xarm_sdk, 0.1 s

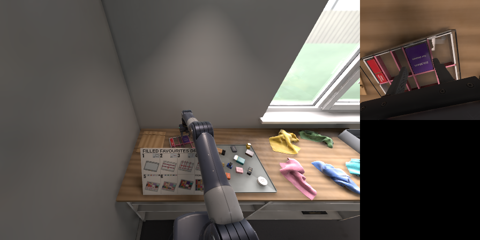R 722 95 71, 1 1 -100, 24 -97 -1, 56. Base. Camera 28 153 825, 77 -1 -64, -1 -100 0
arm.set_servo_cartesian([722.3, 94.7, 71.0, -179.6, -0.4, 13.6])
arm.set_gripper_position(433)
base.move(0.0, 0.0, 0.0)

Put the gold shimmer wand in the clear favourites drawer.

arm.set_servo_cartesian([709.1, 81.6, 92.1, -179.6, -0.4, 5.6])
arm.set_gripper_position(310)
base.move(0.0, -0.2, 0.0)
